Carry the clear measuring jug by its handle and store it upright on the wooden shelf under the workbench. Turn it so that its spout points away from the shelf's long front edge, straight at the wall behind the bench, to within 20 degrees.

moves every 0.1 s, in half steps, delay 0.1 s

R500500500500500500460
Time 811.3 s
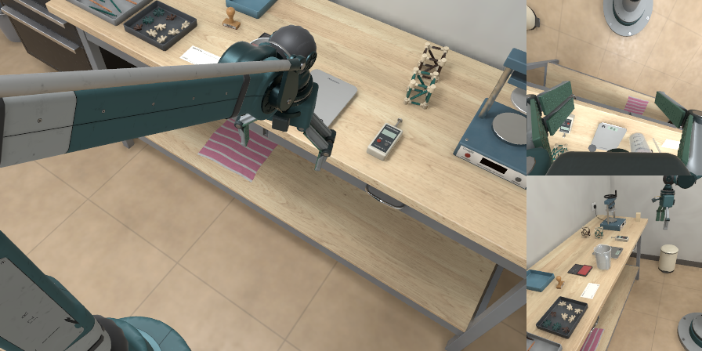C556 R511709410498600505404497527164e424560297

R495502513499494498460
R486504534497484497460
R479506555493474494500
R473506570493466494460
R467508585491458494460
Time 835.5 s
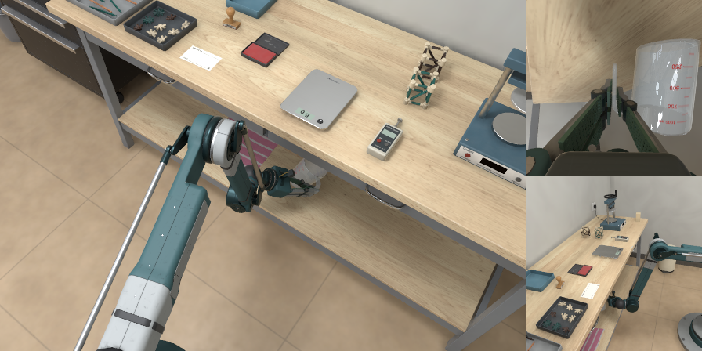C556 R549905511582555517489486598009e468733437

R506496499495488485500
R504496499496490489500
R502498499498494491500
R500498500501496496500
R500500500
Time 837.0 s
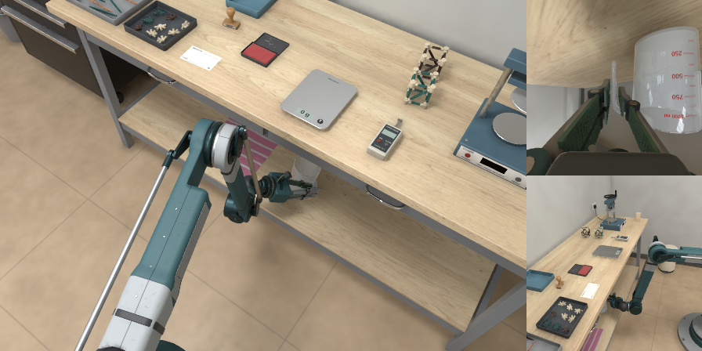C556 R551904511586545524475496597018e468738437

R499510498496500507500
R495520497493498519500
R493526496492498525500
R489528495492496527500
R484524496493496529500
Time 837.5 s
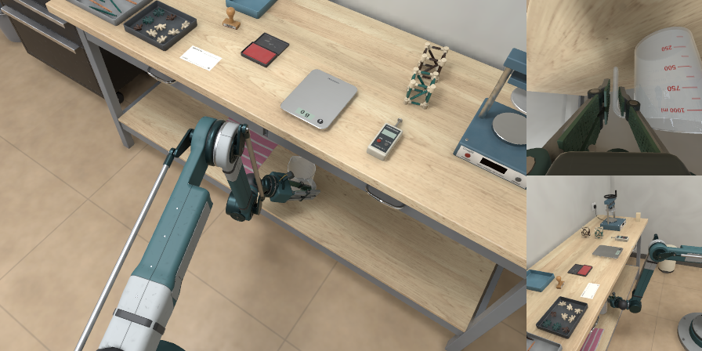C556 R550908510580555523475497597018e470734436

R484520498495496528500
R484516500496494524500
R485510501495494519500
R492504500
hold
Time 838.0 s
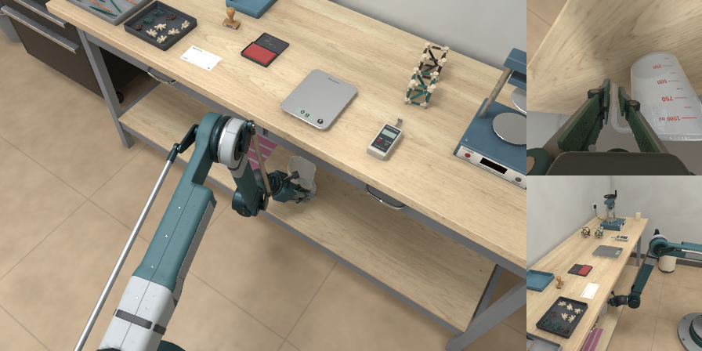C556 R545914510566572522472496596018e474728434

hold
R500500500
hold
R508500502500494502500
R519500505500484502500
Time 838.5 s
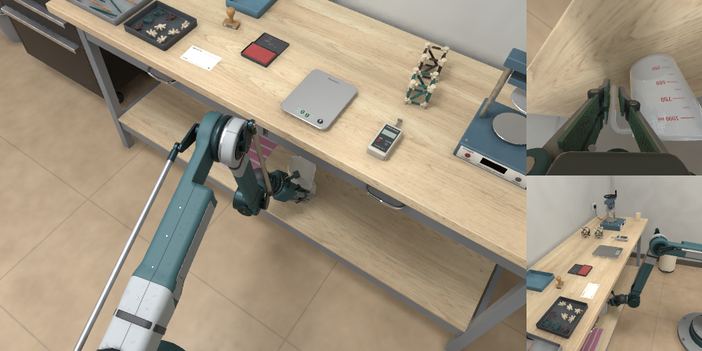C556 R545914510564573523471496595018e474727434

R527500506500478500500
R527500506500476500500
R520498503500482502500
R510498500
R502500500502498500500
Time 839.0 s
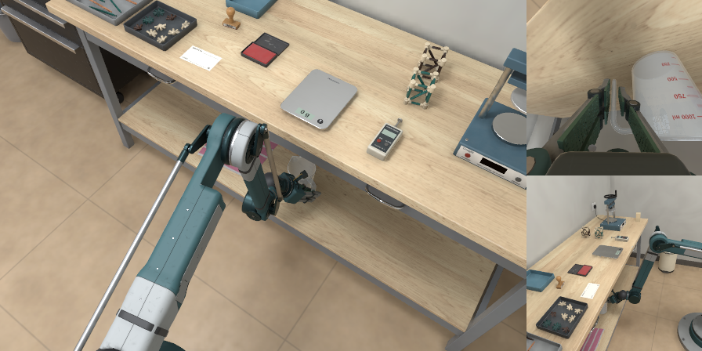C556 R551914511559574533455497589018e482726430

hold
R500500500500500500481
hold
hold
hold
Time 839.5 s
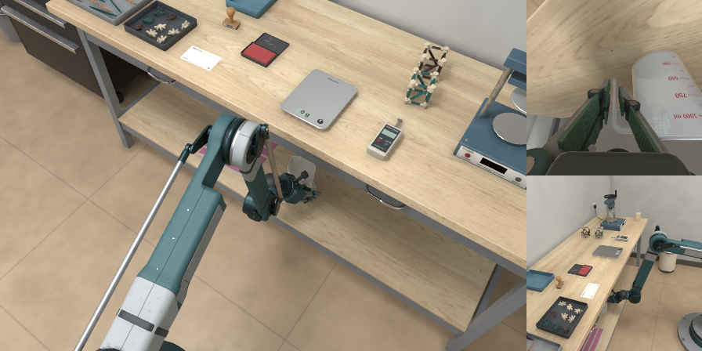C556 R551914511559574533455496589018e482726430

hold
hold
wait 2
R500496498500502500500
R499490496500504500500
R498488489500510500500
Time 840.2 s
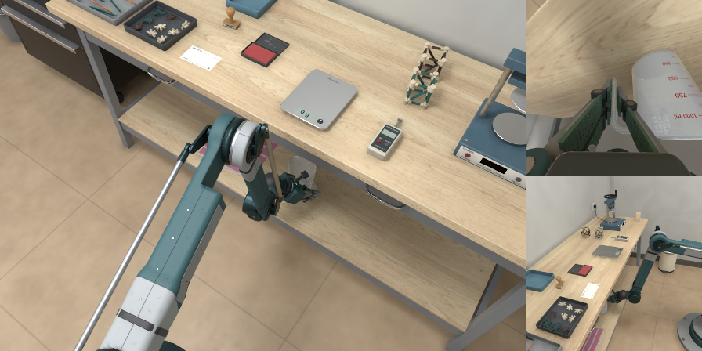C556 R551913511559574532455497589009e482726430

R496490483502516500500
R495494478500522500500
R494498474500526500500
R492500471500530500500
R490498471500534498500
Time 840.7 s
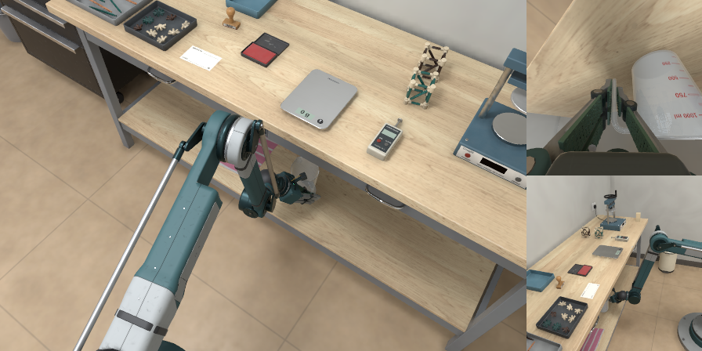C556 R550911505564574521473496596009e479724431

R492498471498536500500
R492500473498536500500
R491500475498536500500
R490500475498536500500
R491500477500534500500
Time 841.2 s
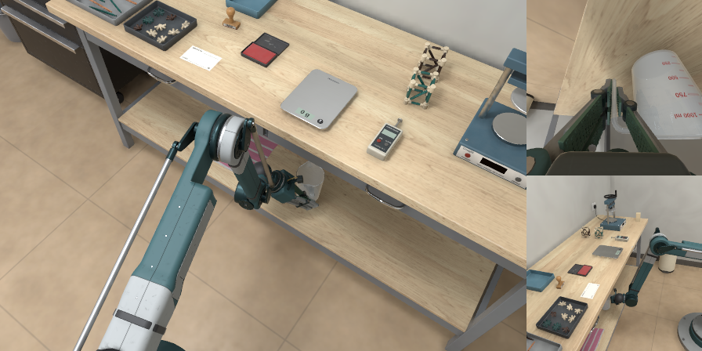C556 R548911497567574498507497600009e474726434

R492500480500534500500
R494498482500536500500
R494498484500536500500
R493500488500532500500
R495500488500530500500
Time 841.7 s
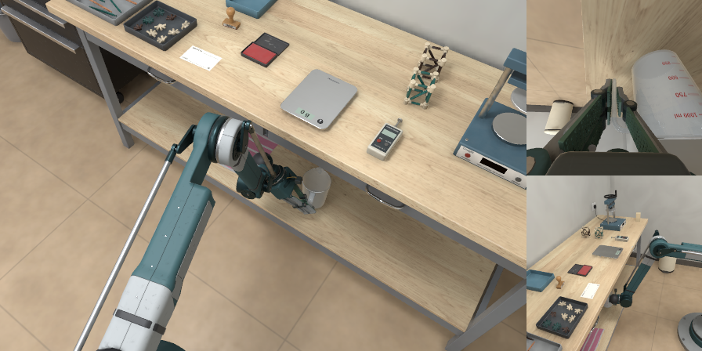C556 R546911492563574476540497592009e472729435

R496500491500526498500
R497504493500522498500
R499506496500516500500
R500508498500510500500
R500508500
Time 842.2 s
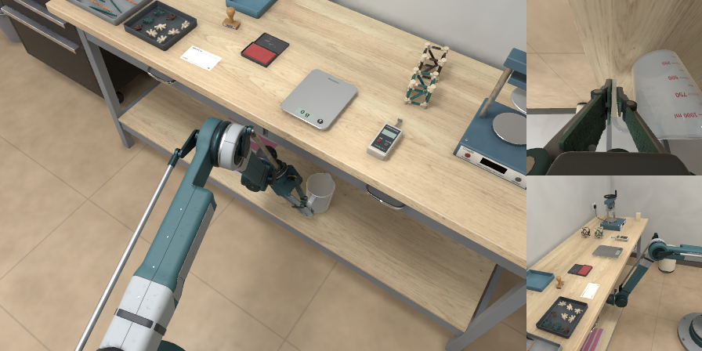C556 R545912490556574462558497581009e473735435

R500506500
hold
R500502500
hold
hold
hold
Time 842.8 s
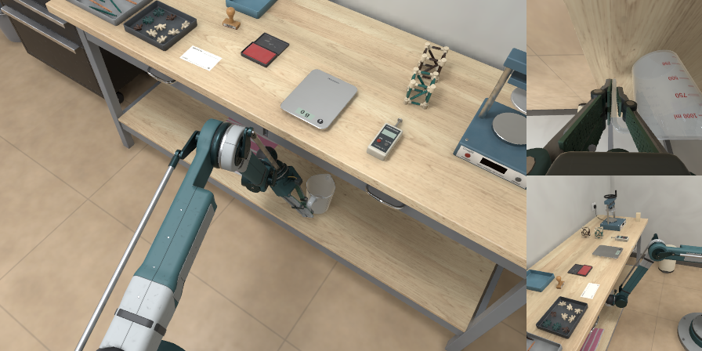C556 R545914490556574463559496581009e473736436

R500500500500500500512
hold
hold
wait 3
R493496504
R483490510
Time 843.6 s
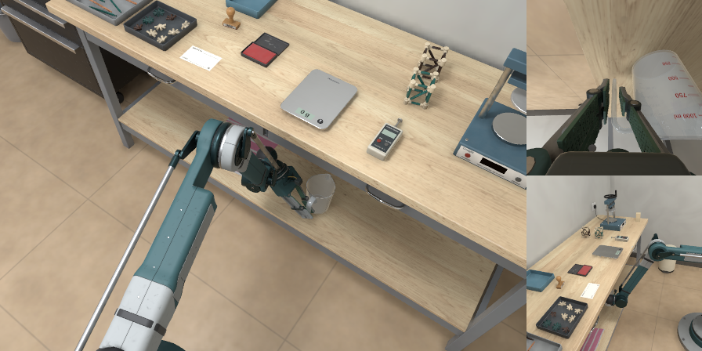C556 R545914490556574463559496581021e473736436

R471482518
R461476524
R450470521
R435464513
R428460493
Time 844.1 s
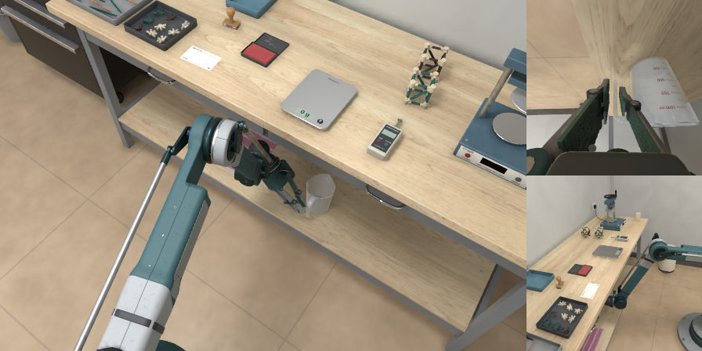C556 R536908495556574463559496581021e467732437

R430460465
R438462442
R449466430498502501500
R459472431
R467476439
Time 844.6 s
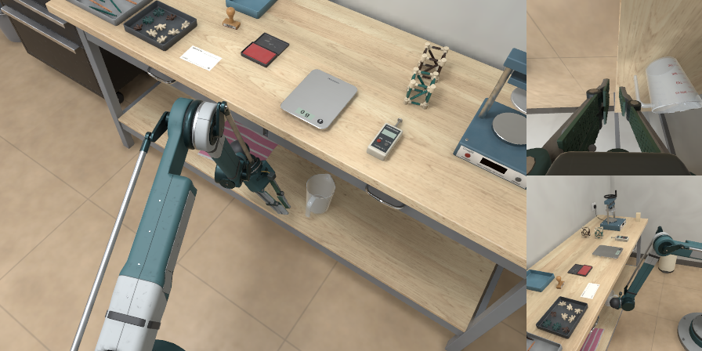C556 R517897482557574464558495581021e456712435

R476480447
R484486457
R490490471
hold
R500500498
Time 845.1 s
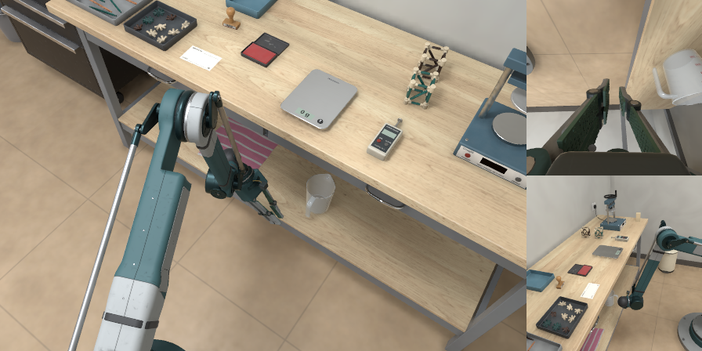C556 R512892471557574464558496581021e454706434

hold
hold
hold
hold
hold
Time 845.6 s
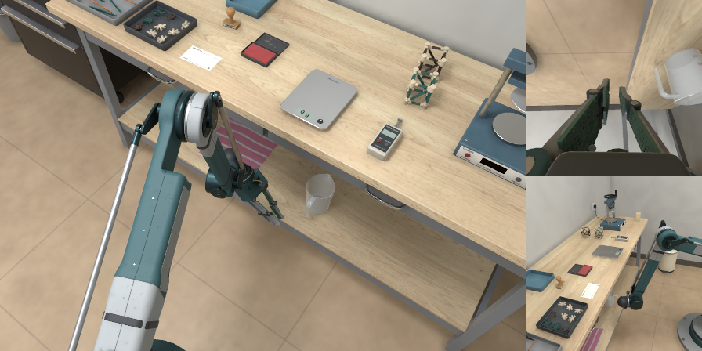C556 R512892471556574462559497581021e455706434

hold
hold
hold
hold
hold
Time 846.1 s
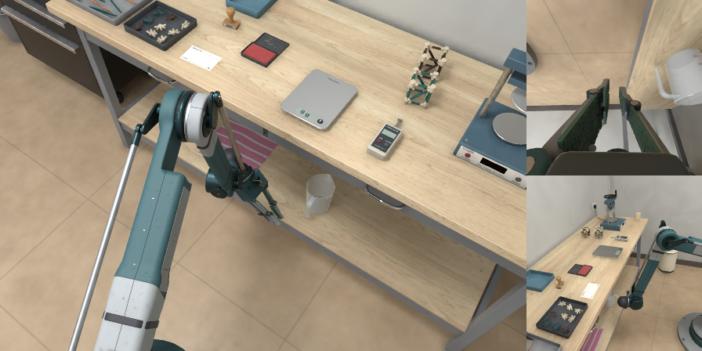C556 R512892471556574462559497581021e455706434

hold
hold
hold
hold
hold
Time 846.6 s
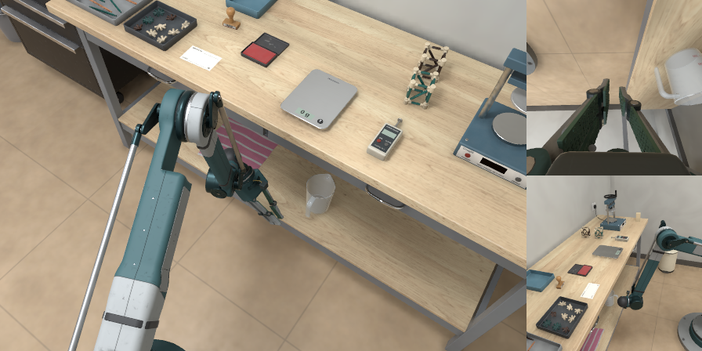C556 R512892471556574462559497581021e455706434

done
